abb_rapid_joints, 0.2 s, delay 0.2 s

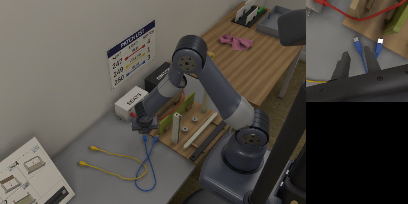R joints -20 48 100 -39 31 103, 490 76 79, 22 -27 -94, -76 -65 0, 32. Torso joints 516. Base. Camera -64 772 1135, 42 -58 -70, -81 -59 0
MoveAbsJ [-19.5,47.5,100.1,-39.1,30.9,102.9], vmax, fine, tool0;
g_MoveTo 31.8;
Set_torso [515.8];
Set_base [0.0,0.0,0.0];

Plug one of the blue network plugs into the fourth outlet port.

MoveAbsJ [-19.1,49.0,99.9,-40.6,29.7,103.7], vmax, fine, tool0;
Set_base [0.2,0.0,0.0];
